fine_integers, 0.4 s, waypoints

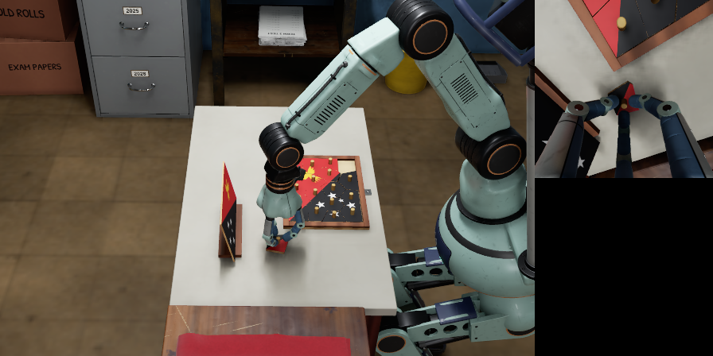R 449 127 28, 0 0 -100, -50 87 0, 17, tips 0 -17 146, 15 8 146, -14 8 146. Base. Camera 486 1253 1178, -1 -75 -66, -100 0 1
44884,12689,2805,-8080,30359,31,1743,0,-1674,14635,1479,814,14629,-1424,840,14641,0,0,0

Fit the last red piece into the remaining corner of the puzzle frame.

44884,12688,2259,-8076,30344,28,1530,0,-1479,14635,1286,713,14627,-1226,747,14639,-19,17,-2
